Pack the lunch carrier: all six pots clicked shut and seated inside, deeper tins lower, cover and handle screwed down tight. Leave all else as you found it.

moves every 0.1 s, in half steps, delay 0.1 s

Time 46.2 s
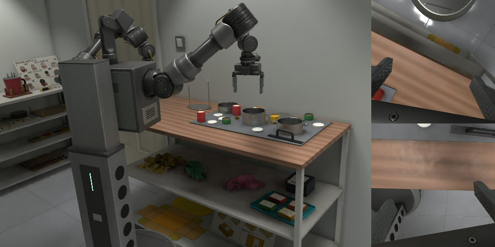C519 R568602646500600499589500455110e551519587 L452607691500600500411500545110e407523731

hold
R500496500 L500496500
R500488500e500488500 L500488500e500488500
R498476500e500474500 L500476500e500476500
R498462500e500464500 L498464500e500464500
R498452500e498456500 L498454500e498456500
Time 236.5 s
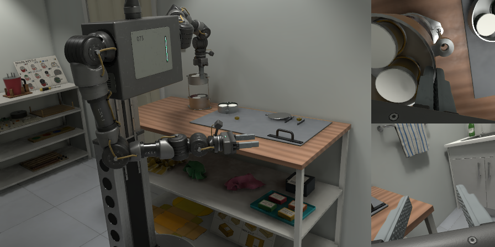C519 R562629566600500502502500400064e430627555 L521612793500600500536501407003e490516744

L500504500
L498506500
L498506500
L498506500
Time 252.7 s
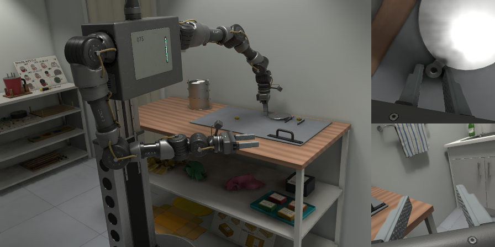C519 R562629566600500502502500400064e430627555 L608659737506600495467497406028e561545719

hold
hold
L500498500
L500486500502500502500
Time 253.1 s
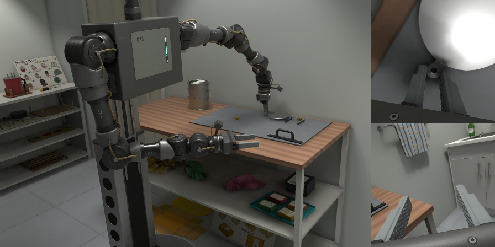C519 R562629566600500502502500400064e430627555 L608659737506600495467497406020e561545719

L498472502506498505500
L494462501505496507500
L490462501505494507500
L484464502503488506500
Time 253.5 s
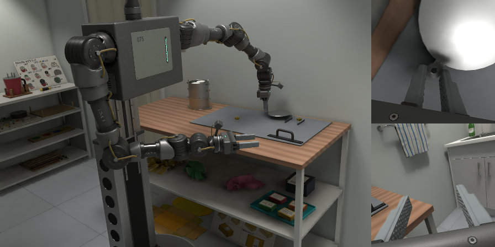C519 R562629566600500502502500400064e430627555 L607653738502600499470499405020e560541721

L474468504504480504500
L443460509502454502500e439466551
L413446512500430500500e407450570
L394434516498416500500e387452574
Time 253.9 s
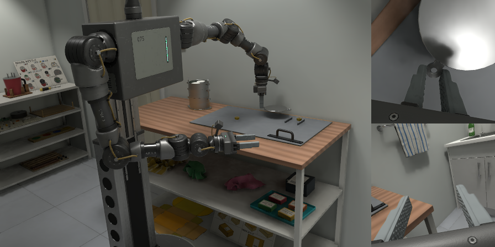C519 R562629566600500502502500400064e430627555 L596644739500600501501501400020e548535730

L390432516498412500500
L388434514498408500500
L390434514498408500500
L394434520498408500500e374476532
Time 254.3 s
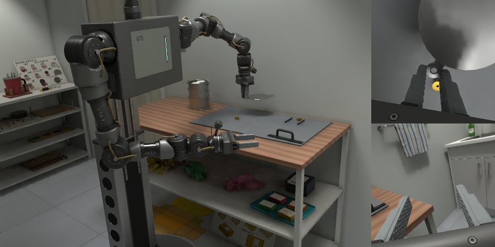C519 R562629566600500502502500400064e430627555 L574630743501600500560500420020e522527742

L397434529500406500500e377480523
L408434542500404502500e396478512
L422434557498406502500e419460503
L439436575498406500500e442454497
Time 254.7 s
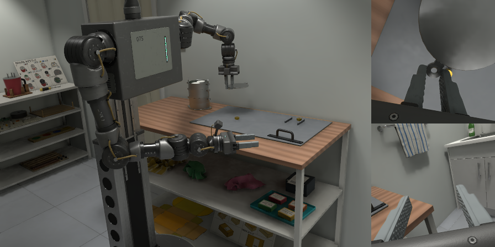C519 R561629566600500502502500400064e430627555 L554616751500600500597500476020e500521745

L450442588500406500500e465448493
L455460592500406500500e480466494
L455476596502404500500e486492499
L455490592502406500500e494508501
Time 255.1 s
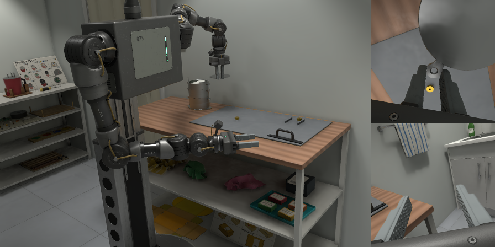C519 R562629566600500502502500400064e430627555 L545608768500600499594500535020e495515744

L455494594500406500500e506504501
L455496590502410500500
L460496583502418500500
L468504567502432500500
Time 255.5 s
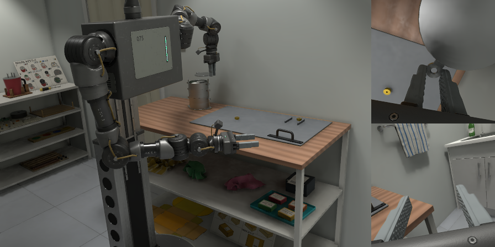C519 R562629566600500502502500400064e430627555 L535607788500600499546500589020e496518745

L475512550502450502500
L485522527502472502500
L495524510
L500514500
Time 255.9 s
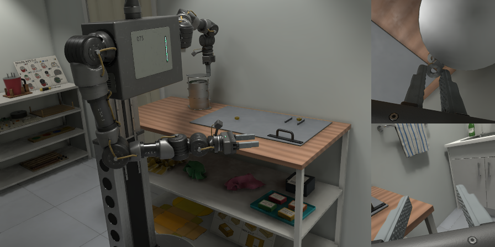C519 R562629567600500502502500400064e430627555 L532611795500600500523500597020e500523745

L500504498
hold
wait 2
L500500500
L500504500
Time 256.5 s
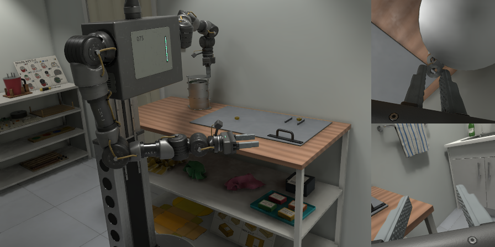C519 R562629566600500502502500400064e430627555 L532611795500600500524500597020e500523745

L500508498500502500500
L500508498
L500508500
L500508500
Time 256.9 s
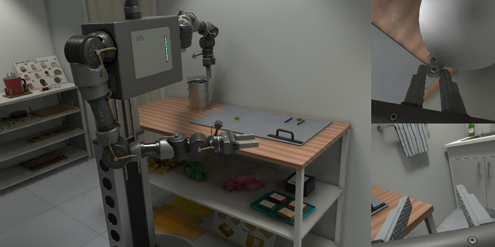C519 R562629566600500502502500400064e430627555 L532613795500600500525500597020e501525746

L500508500
L498508498
L498506498
hold
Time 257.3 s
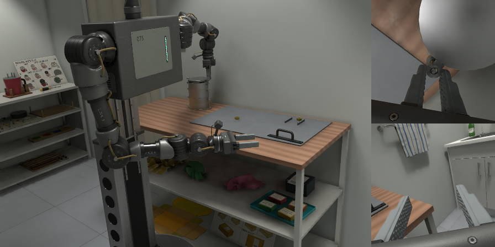C519 R562629566600500502502500400064e430627555 L532615795500600500525500597020e501526746

hold
L500498500
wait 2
L500504500
L500508500
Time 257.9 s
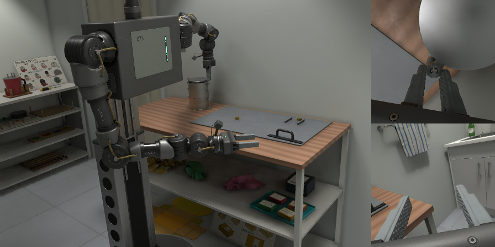C519 R562629566600500502502500400064e430627555 L532615795500600500525500597020e501526746

L500510500
L500508500
L500508500
L500508500
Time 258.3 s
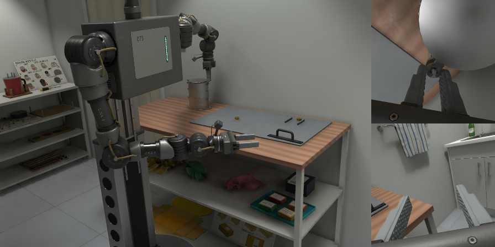C519 R562629566600500502502500400064e430627555 L532618795500600500525500597020e501528746

L498506500
hold
hold
L500500500
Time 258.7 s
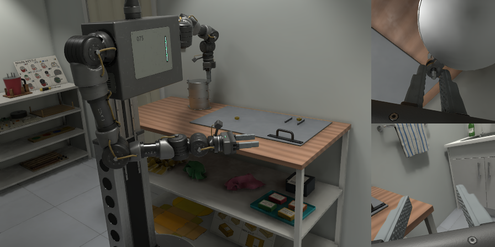C519 R562629566600500502502500400064e430627555 L532618795500600500524500597020e502528746

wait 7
L500500500500500500510
L500500500500500500508
hold
hold
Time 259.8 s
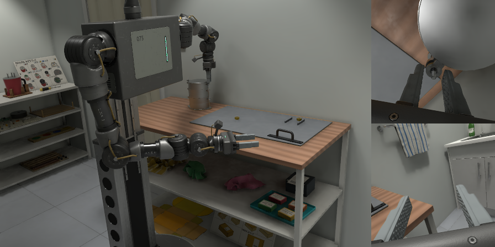C519 R562629566600500502502500400064e430627555 L532618795500600500525500597028e502528746

L500496500
L498482500
L498466498
L501444494
